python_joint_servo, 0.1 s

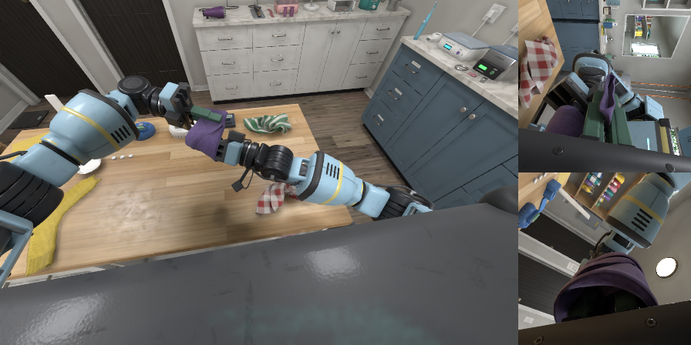R joints 57 25 -61 106 -140 6 -133, 495 82 1055, 44 89 13, -72 27 64, 18. L joints 88 24 -70 62 150 -82 172, 519 28 1086, -43 -89 -14, -23 -4 97, 4. Torso joints 472. Base. Head -10 55. Camera 141 -12 1381, 57 -10 -82, -17 -99 0
right.servo_j([1.001, 0.428, -1.060, 1.849, -2.439, 0.098, -2.320])
right.gripper.move(0.018)
left.servo_j([1.541, 0.422, -1.216, 1.081, 2.620, -1.432, 3.005])
left.gripper.move(0.004)
torso.move(0.472)
base.move(0.000, 0.000, 0.000)
head.move(-0.172, 0.958)

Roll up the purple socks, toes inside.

right.servo_j([1.003, 0.426, -1.062, 1.845, -2.442, 0.094, -2.324])
right.gripper.move(0.020)
left.servo_j([1.542, 0.422, -1.217, 1.082, 2.619, -1.431, 3.009])
left.gripper.move(0.000)
